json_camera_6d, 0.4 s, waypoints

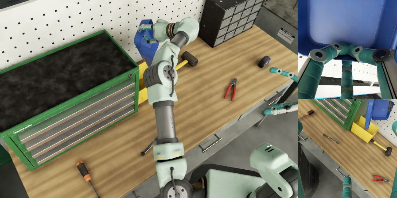R 396 -9 836, -82 -4 58, 49 -57 66, 142, tips 0 -82 147, 71 41 147, -71 41 147. L -32 -301 1171, -79 -12 60, 6 96 28, 0, tips 0 8 144, 6 0 145, -7 -5 146. Camera 2010, 5 -58 -81
{"right": {"position": [0.396, -0.009, 0.836], "rotation": [-0.303, -0.821, -0.484, 0.494, -0.569, 0.657], "gripper": 0.142, "thumb": [0.000, -0.082, 0.147], "index": [0.071, 0.041, 0.147], "middle": [-0.071, 0.041, 0.147]}, "left": {"position": [-0.032, -0.301, 1.171], "rotation": [0.605, -0.260, 0.753, 0.063, 0.958, 0.280], "gripper": 0.000, "thumb": [0.000, 0.008, 0.144], "index": [0.006, 0.000, 0.145], "middle": [-0.007, -0.005, 0.146]}}

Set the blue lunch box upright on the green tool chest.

{"right": {"position": [0.396, -0.009, 0.835], "rotation": [-0.303, -0.820, -0.485, 0.494, -0.570, 0.656], "gripper": 0.142, "thumb": [0.000, -0.082, 0.147], "index": [0.071, 0.041, 0.147], "middle": [-0.071, 0.041, 0.147]}, "left": {"position": [-0.088, -0.282, 1.099], "rotation": [0.608, -0.575, 0.547, 0.545, 0.804, 0.239], "gripper": 0.028, "thumb": [0.000, -0.013, 0.130], "index": [-0.023, 0.013, 0.119], "middle": [0.023, 0.014, 0.120]}}
